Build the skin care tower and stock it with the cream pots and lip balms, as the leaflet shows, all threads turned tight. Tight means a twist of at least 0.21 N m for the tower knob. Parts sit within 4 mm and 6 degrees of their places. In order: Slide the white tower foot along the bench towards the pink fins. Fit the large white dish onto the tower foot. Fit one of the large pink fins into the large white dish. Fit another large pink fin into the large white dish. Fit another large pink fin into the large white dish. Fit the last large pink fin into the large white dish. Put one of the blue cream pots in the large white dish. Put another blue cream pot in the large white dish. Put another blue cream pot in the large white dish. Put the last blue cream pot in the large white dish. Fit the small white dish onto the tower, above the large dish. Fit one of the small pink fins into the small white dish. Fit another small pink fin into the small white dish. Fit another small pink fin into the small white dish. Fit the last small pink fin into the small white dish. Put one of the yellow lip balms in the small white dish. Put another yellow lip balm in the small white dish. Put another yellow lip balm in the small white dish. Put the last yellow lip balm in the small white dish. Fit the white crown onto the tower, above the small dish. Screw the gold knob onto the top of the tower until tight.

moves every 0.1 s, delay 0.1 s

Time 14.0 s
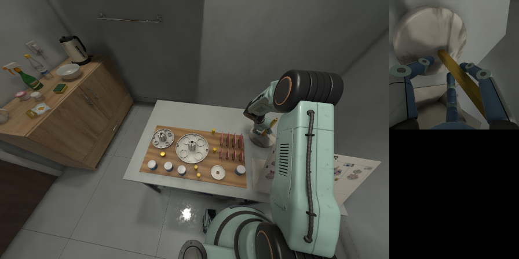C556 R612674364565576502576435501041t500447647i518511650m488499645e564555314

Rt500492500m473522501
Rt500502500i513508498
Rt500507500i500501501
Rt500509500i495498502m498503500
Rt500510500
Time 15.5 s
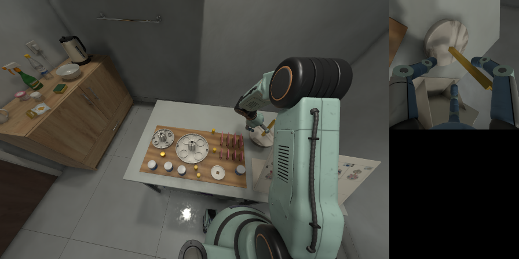C556 R593662363563578505577437505076t500454647i540523646m461523647e554545309

R440492488499491505500
R439495487499491505500
R439496486499491504500
R438496485498491504500
R438496485498492504500
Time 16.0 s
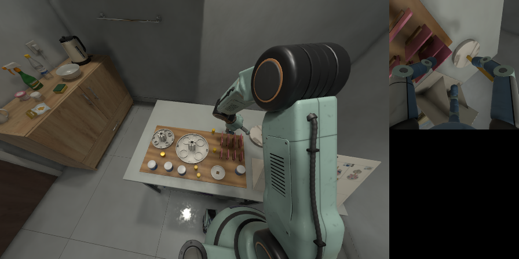C556 R560658356555582515580443520077t500453647i541523646m460523647e539535300

R439497485498492504500
R439498484498491505500
R438499485498490505500
R439500487498489505500
R439501488497488505500
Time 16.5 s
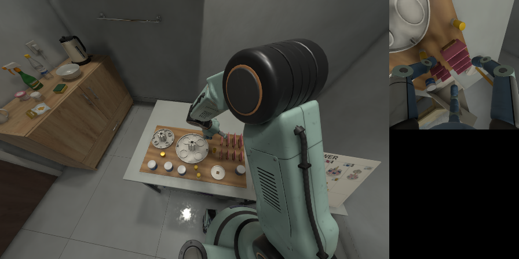C556 R526656348546586521579449535077t500453647i541523646m460523647e524532292

R439503489497487506500
R444509491497488505500
R452513493498492504500
R465513496498495503500
R479510498
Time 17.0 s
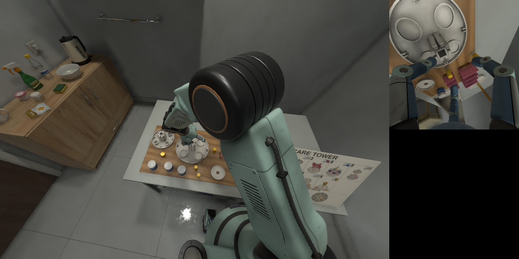C556 R497660342535590525574457552077t500453647i541523646m460523647e511534288

R491505499
R498502500
hold
hold
hold
R501509501
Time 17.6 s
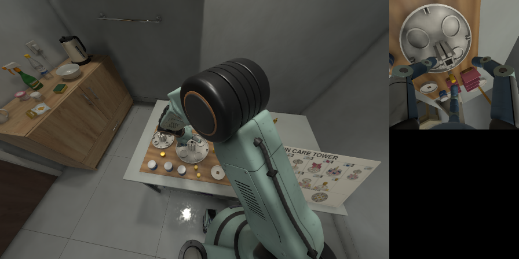C556 R493662342534591525573458553077t500453647i541523646m460523647e508537288

R502519501
R501522501
R500520500
R500519500
R500515500
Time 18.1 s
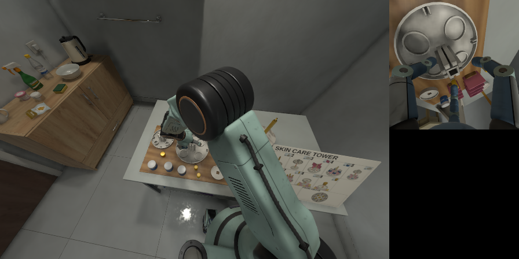C556 R494672342534591525573458553077t500453647i541523646m460523647e506542292

R500509500
hold
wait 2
Rt500505500i496498500m504497500
hold
Rt500505500i496498500m504497500
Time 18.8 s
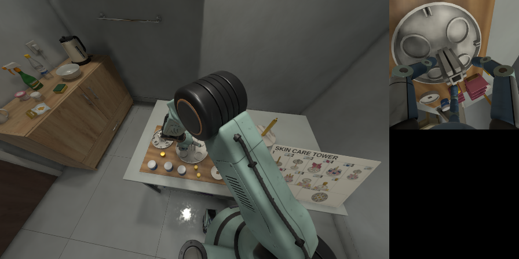C556 R493675342534591525573458553076t500454647i540523646m460523647e504545293

Rt500505500i496498500m504497500
Rt500505500i496498500m504498500
Rt500505500i496498500m505498500
Rt500506500i496497500m505498500
Rt500506500i496497500m505497500
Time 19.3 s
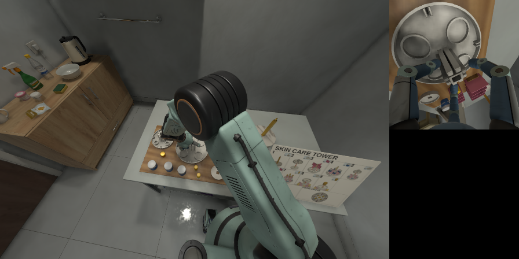C556 R493675342534591525574458553061t500462647i534520647m467519647e504545293

Rt500506500i496497500m504497500
Rt500506500i496498500m504497500
Rt500500499i496498500m505497500
Rt500499499i496498500
Ri496498500m500500499
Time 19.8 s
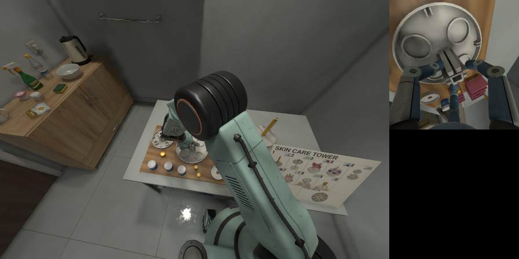C556 R493675342534591525573458553048t500469647i529516647m473516647e504545293

Ri496498500
Ri499500500m502499499
Rt500505499i493496498m509495498
Rt500510497i487493495m515491495
Rt500513496i483490493m518490493
hold
Ri484491493
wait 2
R500489500
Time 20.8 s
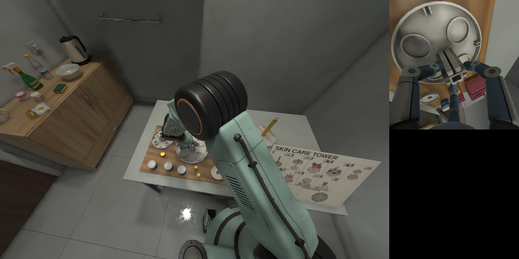C556 R494675342534591525574458553042t500470646i525514646m475514646e504545293

R501477500
R507465501
R515456502500502500500
R525457505500504500500
R533462507500505500500
